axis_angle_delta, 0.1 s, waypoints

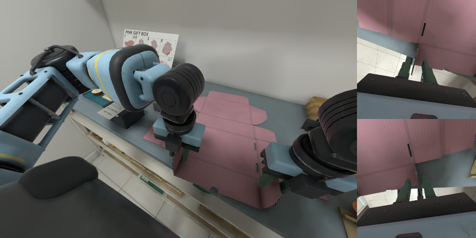R 408 -115 62, 1 0 -100, 11 -99 0, 30. L 378 122 61, -1 0 -100, 11 -99 0, 30. Base. Head 27 43. Camera 216 38 372, 65 34 -69, 46 -89 0

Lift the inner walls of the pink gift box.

right position: 4.0 -1.1 2.3; rotation: 0.76 0.41 0.51 0.4; gripper: 5.5
left position: 3.6 1.9 2.3; rotation: 0.16 0.07 0.98 0.6; gripper: 5.5
base: 0.0 0.0 0.0
head: -0.7 -0.1
